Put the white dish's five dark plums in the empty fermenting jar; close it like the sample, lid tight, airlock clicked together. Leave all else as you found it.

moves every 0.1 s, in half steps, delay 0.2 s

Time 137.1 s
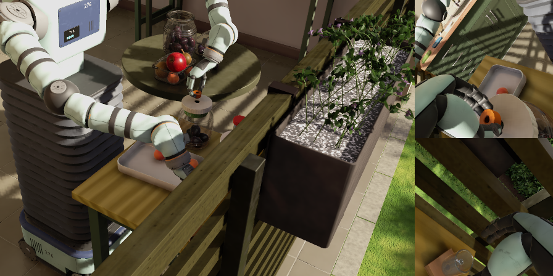C535 R511706468500600500578500438065t513500604i517578606m504578605e421653503 L508685575501600500569499573019t513478604i518447604m503445605e503600646

L498504502495500497500
L500504500495500495500
L500508500495500495500
L498510500496500497500
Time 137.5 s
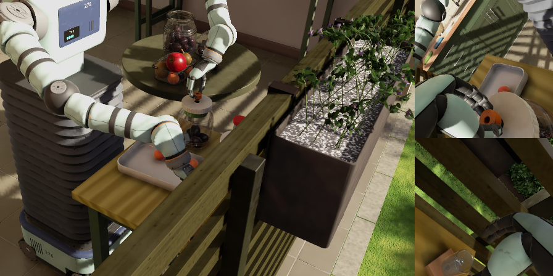C535 R511706468500600500578500438065t513500604i517578606m504578605e421653503 L509686575504600496569500572020t513479604i518447605m504445604e503601647

L498508502
L498508502498500500500
hold
hold
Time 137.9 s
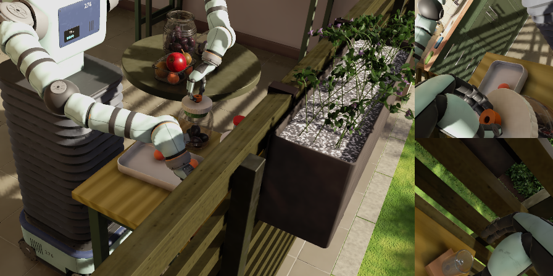C535 R511706468500600500578500438065t513500604i517578606m504578605e421653503 L509688574505600494569501573020t513479604i518447605m504445604e504602648

hold
L500500502
L498498502
L497498504
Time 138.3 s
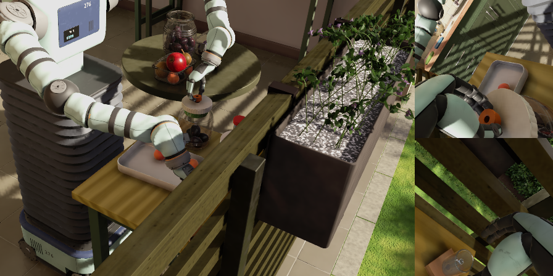C535 R511706468500600500578500438065t513500604i517578606m504578605e422653503 L509688574505600494569501573020t513479604i518447605m504445604e504602648

hold
L497498504
hold
hold
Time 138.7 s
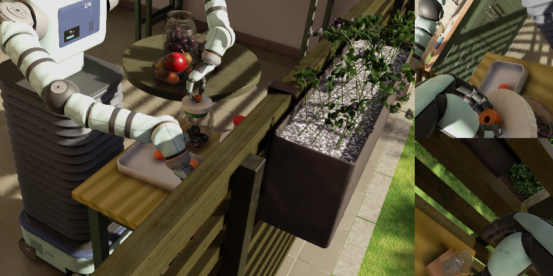C535 R511706468500600500578500438065t513500604i517578606m504578605e421653503 L508688575505600494569501572020t513479604i518447605m504445604e504602648

L500498500505500505500
L500498500510500510500
L500498500512500511500
L500498498510500510500
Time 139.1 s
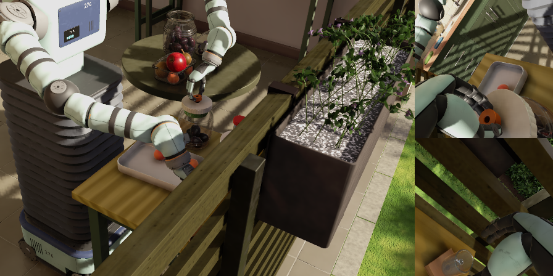C535 R511706468500600500578500438065t513500604i517578606m504578605e421653503 L509688575501600498569501572020t513479604i518447605m504445604e504603646

L500500500507500508500
L500500502505500505500t502483495m500507498
L500502502
L500504502
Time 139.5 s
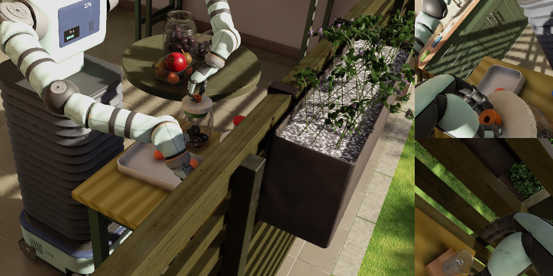C535 R511706468500600500578500438065t513500604i517578606m504578605e421653503 L509688574495600504569501573020t513479604i518447605m504445604e504604643

hold
hold
hold
L502502500
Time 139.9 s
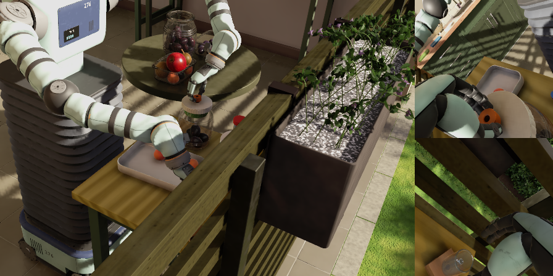C535 R511706468500600500578500438065t513500604i517578606m504578605e421653503 L509688574495600504569501572019t514478604i518447605m503445604e504604642

L502502498
Lt500484496i499509497
hold
hold
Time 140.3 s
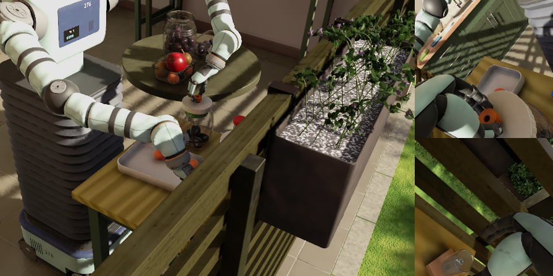C535 R511706468500600500578500438065t513500604i517578606m504578605e422653503 L509688574495600504569501573019t514478604i518447605m503445604e504605642

L500500502
hold
L499500504t499483495
L499500506
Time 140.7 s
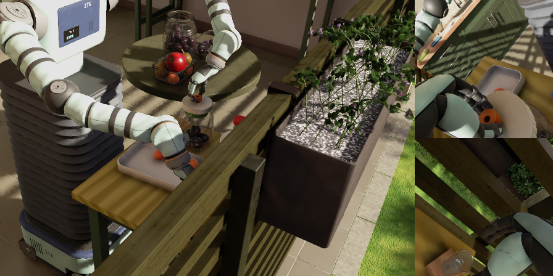C535 R511706468500600500578500438065t513500604i517578606m504578605e422653503 L509688574495600504569501573020t514478604i517447605m503445604e504604642

L498500508
L498500508
L499502506
hold
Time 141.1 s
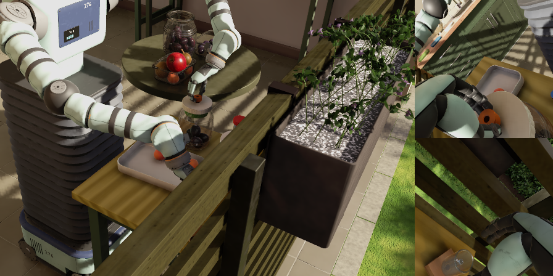C535 R511706468500600500578500438065t513500604i517578606m504578605e421653503 L509688575495600504569501572020t512478604i517447605m503445604e504604643

hold
L500500502
L500496502504500503500
L500496502507500508500
